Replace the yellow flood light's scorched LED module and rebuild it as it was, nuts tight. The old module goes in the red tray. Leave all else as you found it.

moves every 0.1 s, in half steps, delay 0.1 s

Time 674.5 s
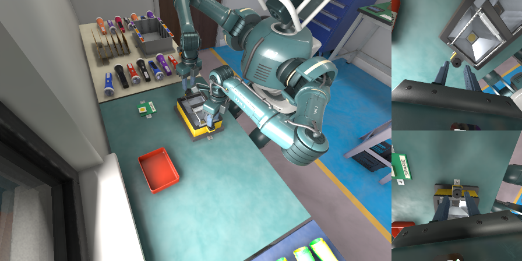C553 R501648423500600500580500560035e492573494 L525648371500600500560500580035e573599313

hold
hold
hold
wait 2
R502506501500506500500 L500508500500508500500
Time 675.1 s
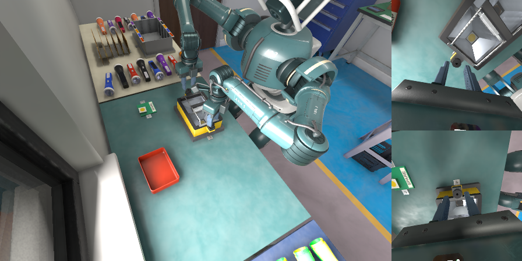C553 R501648423500600500586500552035e492573494 L525648371500600500560500580035e573599313

R502514501500514500500 L499516502500514500500
R502520501500518500500 L497520501500516500500
R502520501499518502500 L497520501500518500500
R500520500499512502500 L500520500
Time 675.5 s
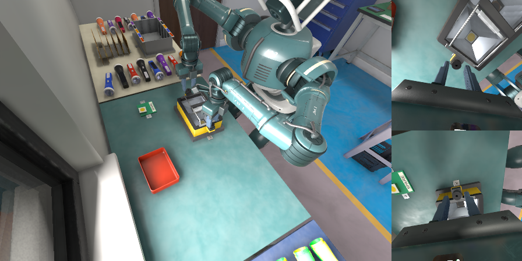C553 R501651423501600500590499544035e492573493 L525651372500600500566500575035e573601313

R500518500e499500493 L500518500500504500500
R500510500
L500504500
hold
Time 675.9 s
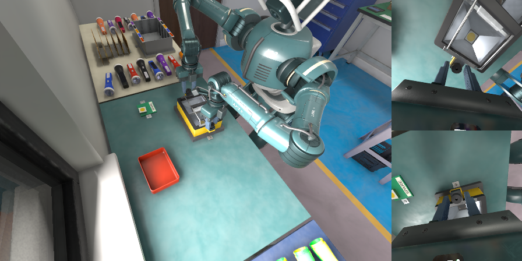C553 R501654423500600500592500539035e491574492 L525655372500600500570500571035e573603313

R500500500500500500464 L500500500500500500464
hold
hold
hold
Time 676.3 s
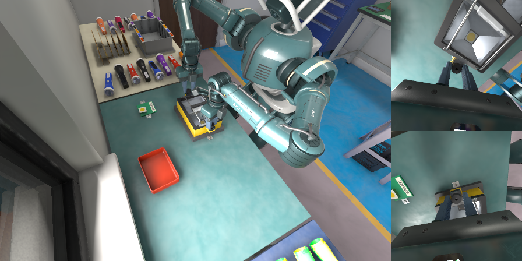C553 R501654423500600500592500539024e491574492 L525655372500600500570500571024e573603313

hold
hold
R500500500501476498500 L500500500500476500500
R500500500501434498500 L500500500500434500500e499490502
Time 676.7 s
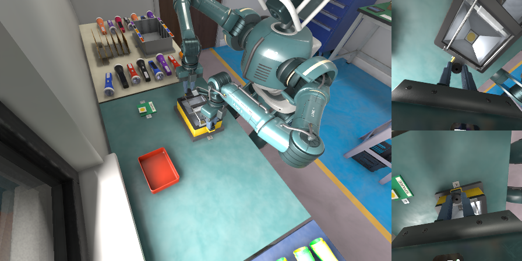C553 R501654423500600500591500541021e491574492 L525655372500600500569500573023e573603313

R500500500501406498500 L500500500500404500500
R500500500501396498500 L500500500500396500500
R502500501501394498500 L500500500500394500500
R502500501503394499500e495514502 L500500500500394500500e500492500
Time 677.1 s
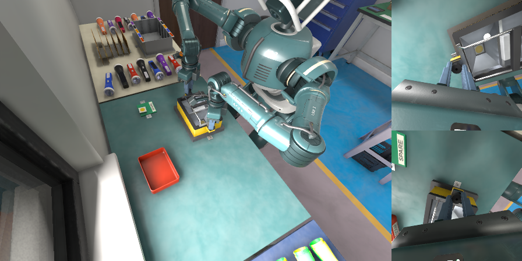C553 R501654423500600499545501589021e490577493 L525655371500600500507500600023e573602313

R502500501503394499500 L500500500500394500500
R502500501503394499500 L502500501500392500500
R502500501503394499500 L502500501499392502500
R502500501503394499500e496510498 L501500503499394502500e500490500
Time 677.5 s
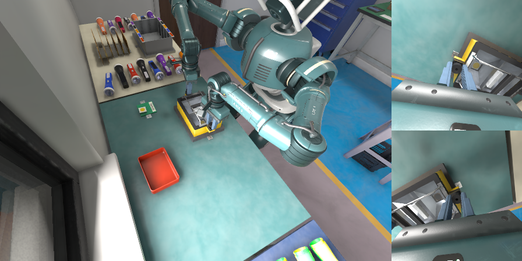C553 R501654423500600499469501595021e488581494 L525655371501600500434500575023e573601313

R502500501503394499500 L499498502499394502500
R503500504504394500500 L499498502499394502500
R503500504504394500500 L499498502499394502500
R501500503504394500500e496508494 L499498502499394502500e499490502
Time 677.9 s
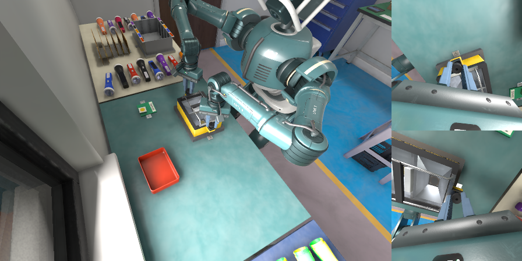C553 R501654423500600498411501545021e488584495 L525655371501600500400501506023e573599313

R501500503504394500500 L499498502499394502500
R501500503504394502500 L499498502499394502500
R501500503504394502500 L499498502499392502500e498490504
R501500503504396502500 L497498501499392502500
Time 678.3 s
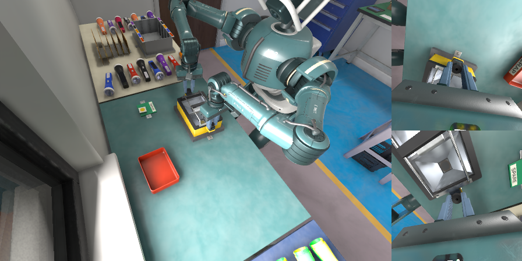C553 R501654423501600499405501468021e487587496 L525655371501600501426501433023e573598313

R501500503503396504500e498504495 L497498501499394502500
R501500503503394504500 L497498501497394501500
R501500503501394503500 L497498501497394501500e499486502
R499500502501394503500 L497498501497394501500
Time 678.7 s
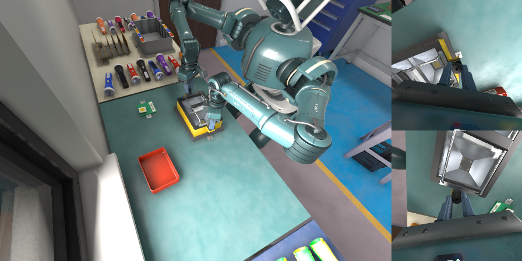C553 R501654423501600500455500411021e486590495 L525655372501600501495501400023e573597313

R500500500501394503500e498504499 L497498501497394501500
R500500500499394502500 L498498499497394501500
R500500500500394500500 L498498499497394501500
R500500500500394500500 L498498499498392499500e498486504
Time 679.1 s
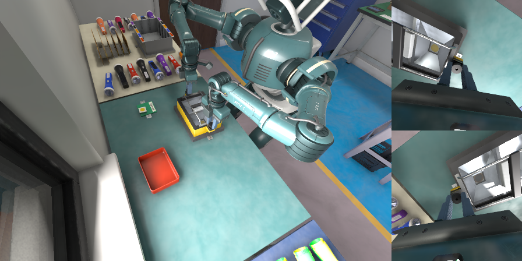C553 R501654423501600500531500405021e486592495 L525655372500600501567500426023e573595314

R500500500500394500500e499504502 L498498499498392499500
R500500500498394499500 L498498499498394499500
R500500500499394497500 L500498500498394499500
R501500498501394498500 L500498500498394499500
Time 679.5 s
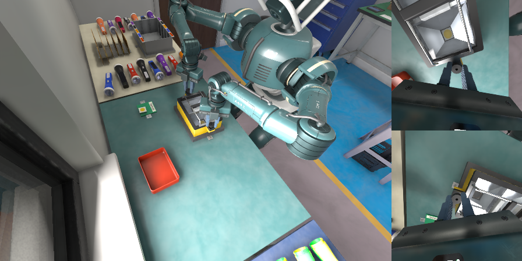C553 R501654423500600500589500455021e485593495 L525655372500600500600500496023e574593314

R503500499501418498500e500504500 L500498500500418500500e498486504
R503500499501460498500 L500498500500458500500
hold
hold
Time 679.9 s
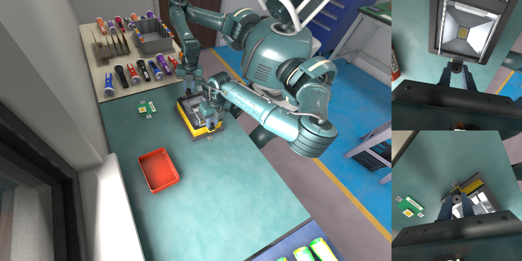C553 R501654423500600500600500501021e485595495 L525655372500600500590500543023e574591314

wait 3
L502496501
hold
hold
L500496500
hold
R503500499500502500510 L500496500500500500510
R503500499500502500508 L500496500500500500507
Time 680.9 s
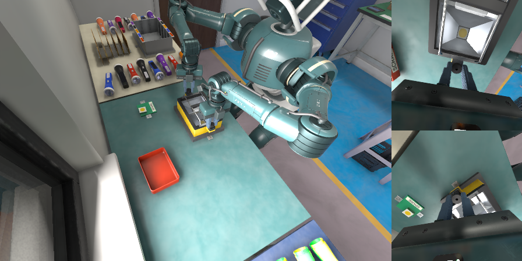C553 R501654423500600500600500501021e485595495 L525655372500600500590500543023e574591314

hold
hold
R498500499500524500500 L500502500498524499500
R500500500500564500500 L500500500498566499500
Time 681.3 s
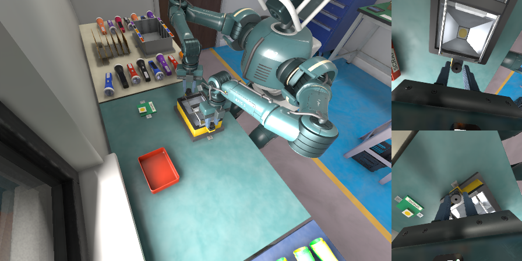C553 R501654423500600500600500499029e485595495 L525654372500600500591500541030e574591314

R500500500500594500500 L500500500500596500500
R500500500500604500500e502488501 L500500500501604498500
R500500500499604502500 L502502501501606498500
R499500502499604502500 L500500500500606500500e500504500
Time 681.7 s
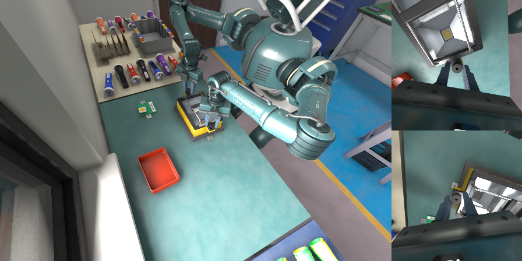C553 R501654423500600500577500436029e485594495 L525654372500600500597500474030e573593314

R500500500500604500500 L500500500500606500500
R500498500500606500500e503486499 L500500500498606499500
R500500500499606502500 L500500500498606499500
R500500500499604502500 L500500500500606500500
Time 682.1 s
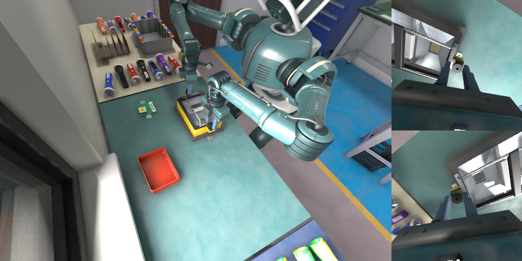C553 R501654423500600500510500400029e486591495 L525654372500600500549499413030e573595314

R500500500500604500500 L500500500500606500500e501506498
R500500500500604500500 L501500498500606500500
R500500500499604502500e504484502 L500500500500606500500
R500500500499604502500 L500502500499606497500
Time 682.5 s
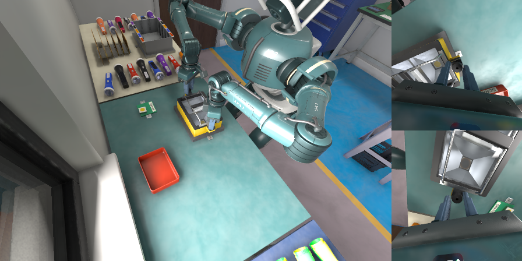C553 R501654423500600500438500422029e486590495 L525654372500600500473500404030e573596314

R500500500500606500500 L500500500498606499500e497504501
R500500500500606500500 L500500500500606500500
R500498500499604502500 L500500500500606500500
R500500500499604502500e504484500 L500500500500606500500e500504500
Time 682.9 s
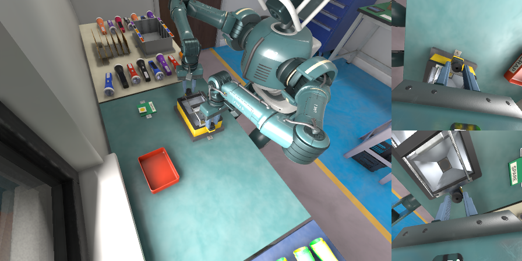C553 R501654423500600500401500489029e487587495 L525654372500600500413500451030e573598314

R500500500499604502500 L500500500500606500500
R500500500500604500500 L500500500498606499500
R498500499500606500500 L500500500498606499500
R497500501499606502500e505482498 L500500500500606500500e500502500
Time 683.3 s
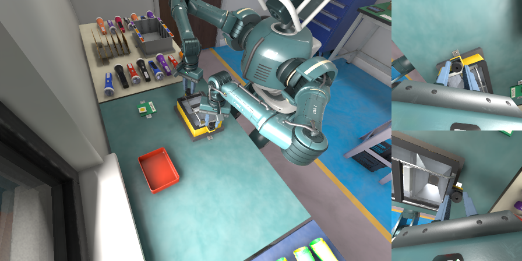C553 R501654423500600500421500561029e487584494 L525654372500600500404500527030e573599313

R500500500499604502500 L500500500501606498500
R502498501500604500500 L500500500500606500500
R500500500500606500500e506482496 L500500500500606500500
R498500499499606502500 L500500500500606500500
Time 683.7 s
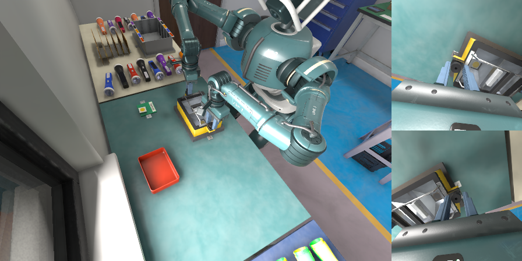C553 R501654423501600500487500599029e488581494 L525654372500600500452500588030e573601313

R500500500499604502500 L500500500500606500500e500502500
R500500500500604500500 L500500500500606500500
R500500500500604500500 L500500500500606500500
R498500499499604502500e509478495 L500500500500606500500
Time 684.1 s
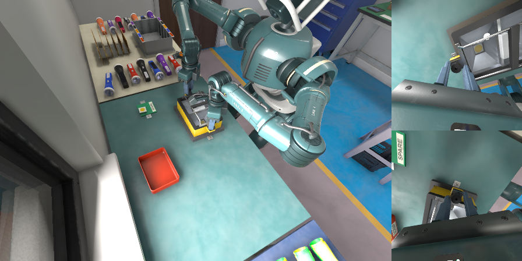C553 R501654423500600500561500580029e490577493 L525654372500600500528500596030e573602313

R499500502499582502500 L500500500498582499500
R500498500500540500500 L500500500498542499500
R500500500
R500500500
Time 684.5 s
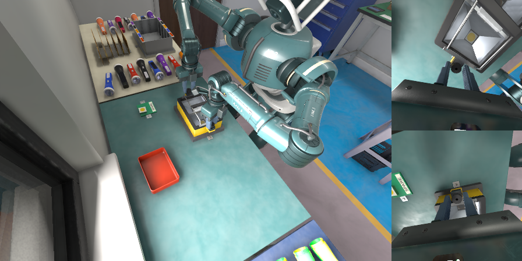C553 R501654423500600500590500544029e491574492 L525654372500600499569500572030e572603313

R500500500500500500500
R500500500
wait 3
L500502500
hold
hold
